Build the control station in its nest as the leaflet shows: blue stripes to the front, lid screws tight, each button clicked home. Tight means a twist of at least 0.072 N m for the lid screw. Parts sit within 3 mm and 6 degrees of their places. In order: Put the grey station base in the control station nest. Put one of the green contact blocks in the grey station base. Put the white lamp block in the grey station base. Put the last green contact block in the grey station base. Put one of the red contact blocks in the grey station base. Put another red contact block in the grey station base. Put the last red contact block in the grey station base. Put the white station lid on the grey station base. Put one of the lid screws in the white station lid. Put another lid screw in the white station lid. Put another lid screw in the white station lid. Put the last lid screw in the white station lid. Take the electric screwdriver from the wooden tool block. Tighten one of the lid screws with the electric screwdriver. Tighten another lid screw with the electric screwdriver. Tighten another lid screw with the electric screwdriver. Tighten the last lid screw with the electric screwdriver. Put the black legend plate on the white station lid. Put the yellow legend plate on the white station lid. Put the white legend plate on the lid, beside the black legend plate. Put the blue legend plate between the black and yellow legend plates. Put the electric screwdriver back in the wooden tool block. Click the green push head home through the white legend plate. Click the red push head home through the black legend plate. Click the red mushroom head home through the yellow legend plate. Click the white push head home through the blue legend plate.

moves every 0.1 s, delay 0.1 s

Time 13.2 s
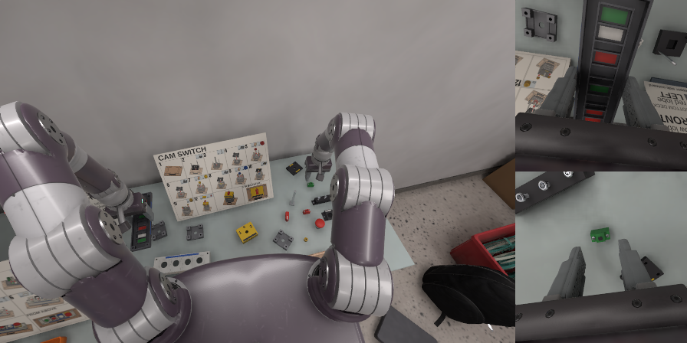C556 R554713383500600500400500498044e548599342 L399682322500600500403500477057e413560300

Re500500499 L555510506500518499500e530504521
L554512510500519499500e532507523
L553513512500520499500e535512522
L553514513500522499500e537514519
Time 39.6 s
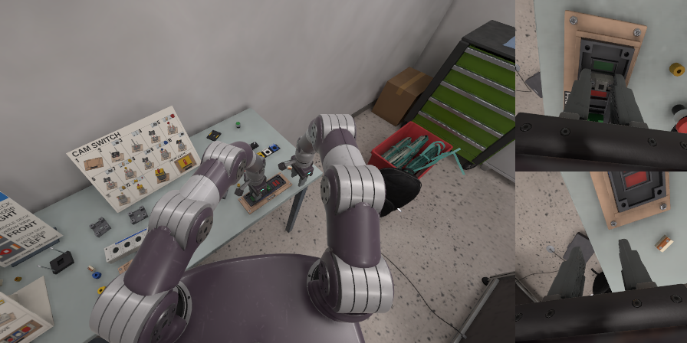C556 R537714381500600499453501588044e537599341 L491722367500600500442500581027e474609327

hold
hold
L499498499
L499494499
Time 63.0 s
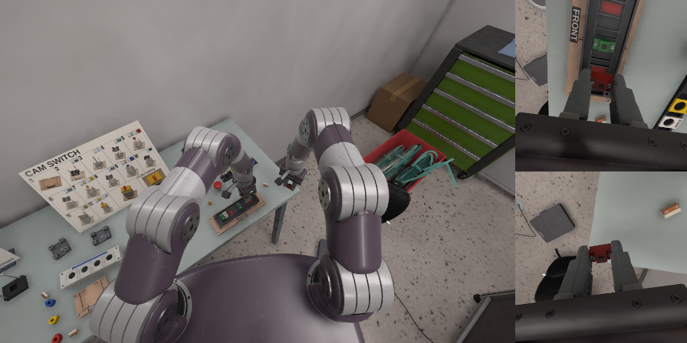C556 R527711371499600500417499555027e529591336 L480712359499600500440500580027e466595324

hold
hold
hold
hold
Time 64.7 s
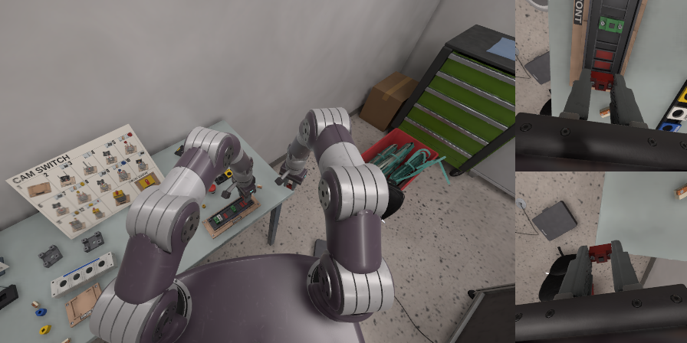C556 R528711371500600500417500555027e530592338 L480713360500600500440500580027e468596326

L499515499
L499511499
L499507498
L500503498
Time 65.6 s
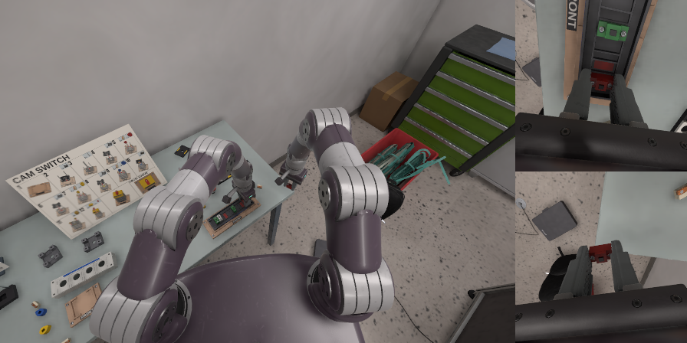C556 R528711371500600500417500555027e530592337 L480721359500600500440500580027e468603327

hold
hold
L500498499
L500494499
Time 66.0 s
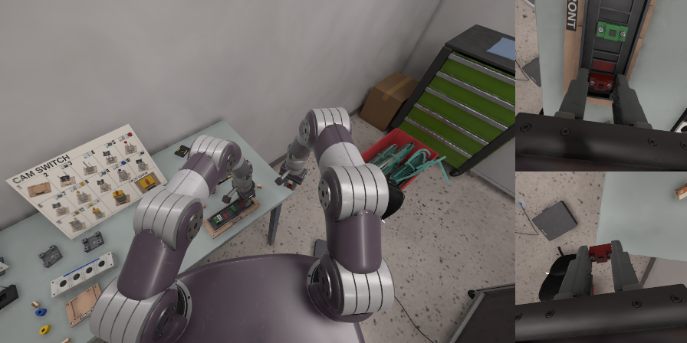C556 R528711371500600500417500555027e530592337 L479721359500600500440500580033e468603327

L499489499
L499483499
L497479500500502500500
L487481504500512500500
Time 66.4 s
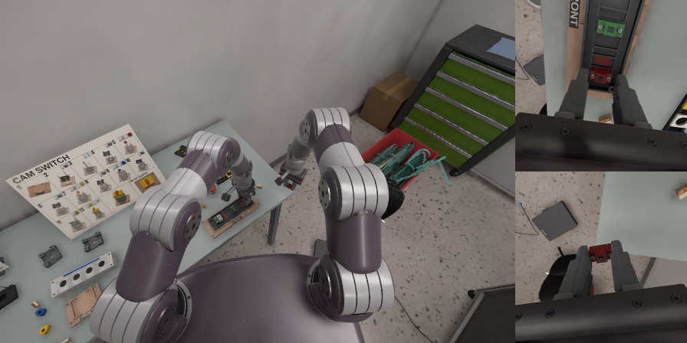C556 R528711371500600500417500555027e530592337 L479716359500600500440500580033e467599326

L474485510500523500511
L464488514500531500500
L460489516500535500500
L458491517500536500500
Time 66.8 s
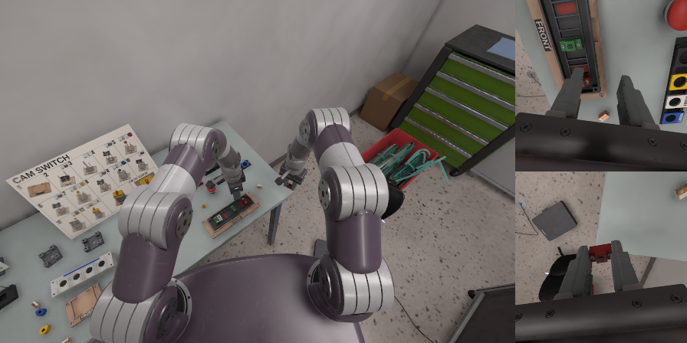C556 R528711371500600500417500555027e530592337 L468710364500600500472500596044e460594327

L458494516500536500500
L459498516501537501500
L459502516501537501500
L459506517501537501500
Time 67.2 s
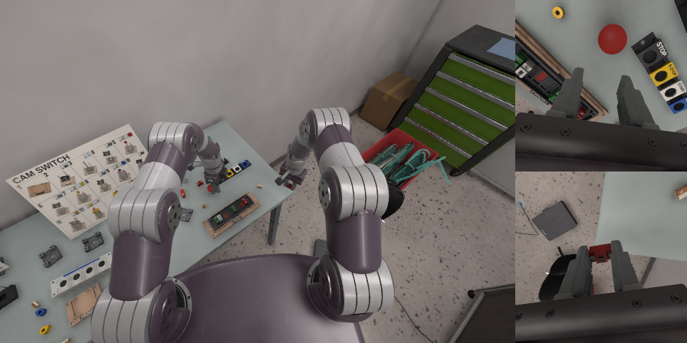C556 R528711371500600500417500555027e531592337 L451709372501600500526500597044e449595330

L460508517500536500500
L463508515500533500500
L468508512501529501500
L476506509501521501500
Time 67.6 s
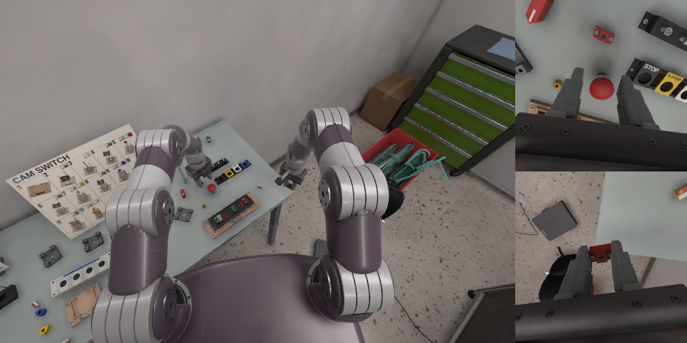C556 R528711371500600500417500555027e531592337 L435712379501600499570500572044e438602332

L485503505501513501500
L493501502501507500500
hold
hold
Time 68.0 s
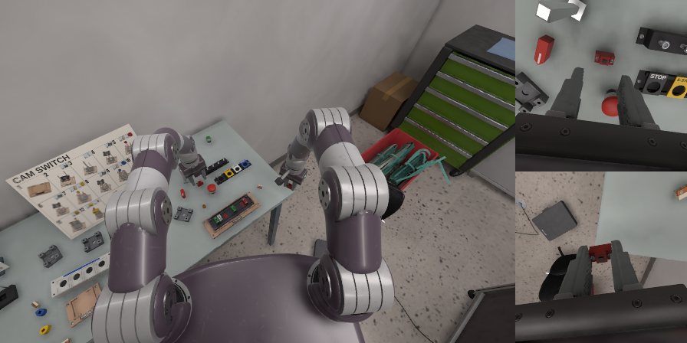C556 R528711371500600500417500555027e531592337 L429714382501600499581500558044e434606333

hold
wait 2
L502499499
hold
hold
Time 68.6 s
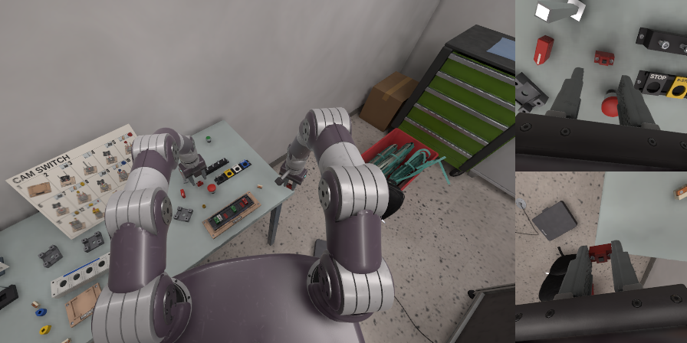C556 R528711371500600500417500555027e531592337 L429714382501600500581500558044e434607333

hold
L498507501
L497516503500499501500
L497519503
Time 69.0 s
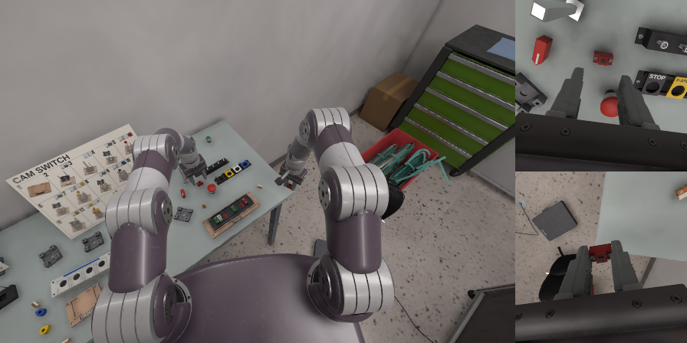C556 R528711371500600500417500555027e531592337 L429715382501600500581500558044e434608333

L499518501
L500516499
L500512499
L500506499
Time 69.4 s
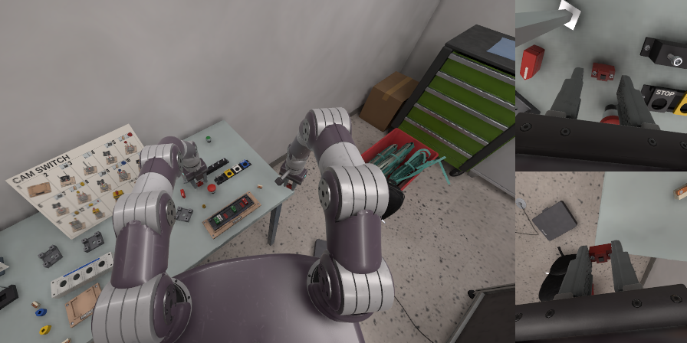C556 R528711371500600500417500555027e531592337 L428723383500600499581501559044e434617333

hold
hold
L500499499501500500460
L500499499501500500460
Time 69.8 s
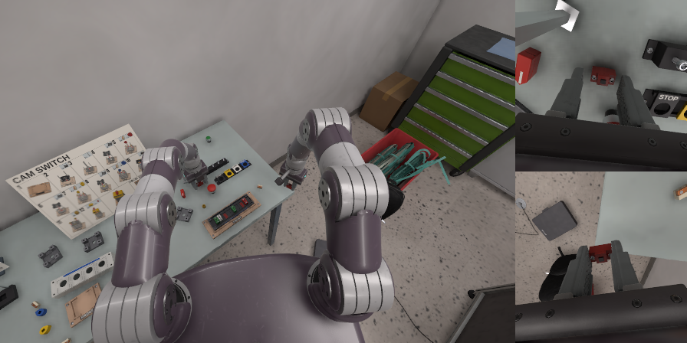C556 R528711371500600500417500555027e531592337 L428725383500600499581501559044e434619333

L500498499500500500473
hold
hold
hold
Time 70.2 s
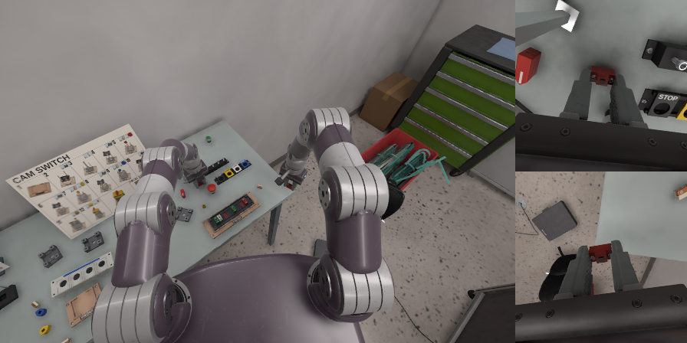C556 R528711371500600500417500555027e531592337 L428725383500600500581500559027e434619333

L500495499
L500490499
L500484499
L501480497500498500500
L507480495500487500500
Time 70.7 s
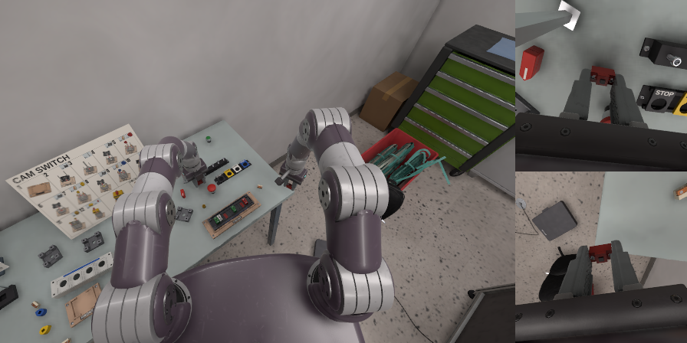C556 R528711371500600500417500555027e531592337 L428721383500600500581500559027e434615333

L513484493500475500500
L516487491499466499500
L518487491499462499500
L517488491500461500500
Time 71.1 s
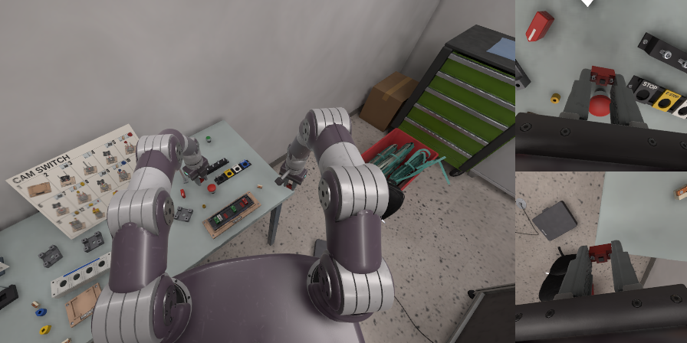C556 R528711371500600500417500555027e531592337 L433715381500600500558500582027e436606333

L516490490500461500500
L514491491500460499500
L513493492499460499500
L513494493499460500500
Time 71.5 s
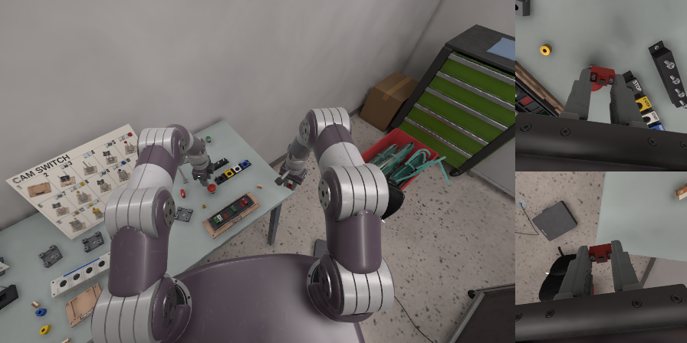C556 R528711371500600500417500555027e531592337 L439710377500600501502499600027e440600331

L512495493500460500500
L511496492500460499500
L510497493500461499500
L510498493500461500500
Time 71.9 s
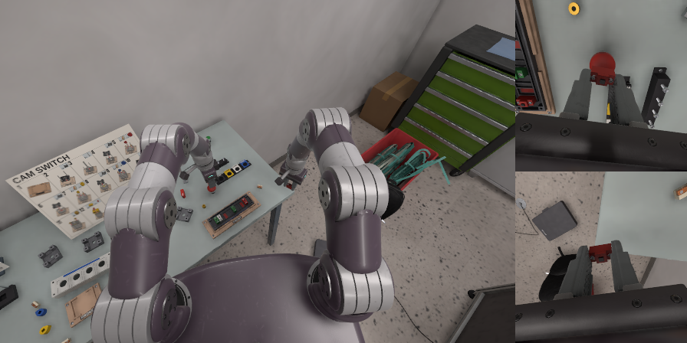C556 R528711371500600500417500555027e531592337 L445708375500600500446500584027e444597330

L510499494500460500500
L509499494500460499500
L508500493500460499500
L508500493499460499500
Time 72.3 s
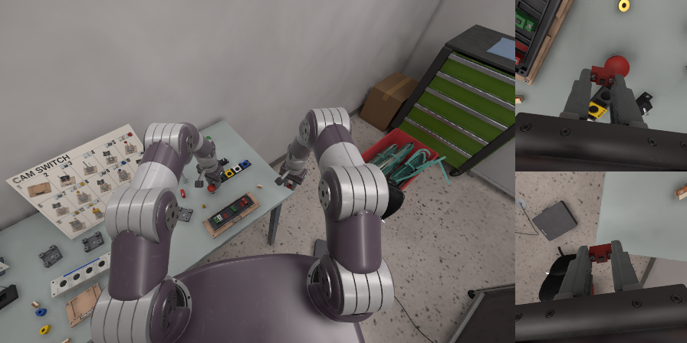C556 R528711371500600500417500555027e531592337 L449708372500600500408500539027e446595330

L509500493500461500500
L510501493500461500500
L510501493500460500500
L511501492500460499500
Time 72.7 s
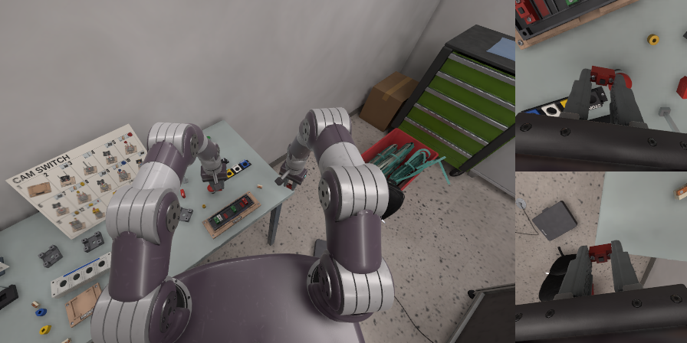C556 R528711371500600500417500555027e531592337 L453709370500600500402500482027e449594329

L512501492500461499500
L512501492500460500500
L513500491500460500500
L514500490500460499500
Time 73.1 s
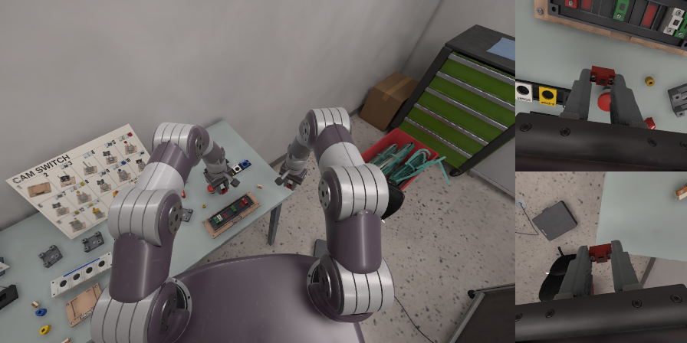C556 R528711371500600500417500555027e531592337 L458710367500600500429500430027e452594328

L514501490500460499500
L515502489500461500500
L516502489500461500500
L518501488500460500500
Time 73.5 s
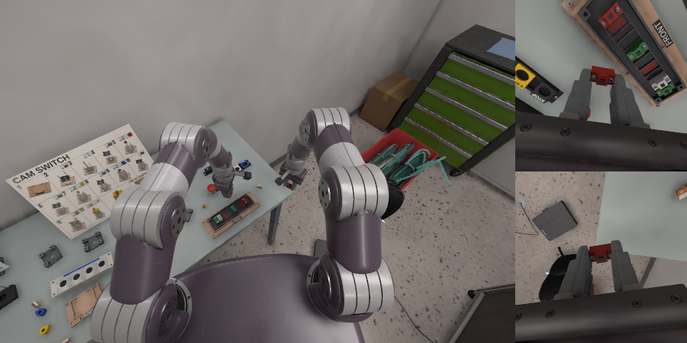C556 R528711371500600500417500555027e531592337 L464710363500600500480500402027e456593327

L518501488500460500500
L517501488500463499500
L516501489500468499500
L512500492500476500500
